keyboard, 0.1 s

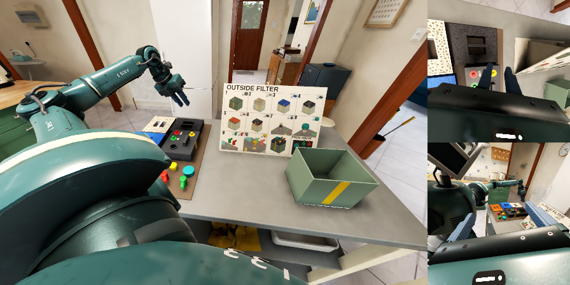R 309 32 24, -89 7 45, 40 -36 84, 110. L -133 262 599, 41 88 25, 88 -31 -36, 27. Base. Head 48 39. Camera 455, 0 63 78, 100 0 0

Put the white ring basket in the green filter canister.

L> a14 f11 w8 k2 q1 j3
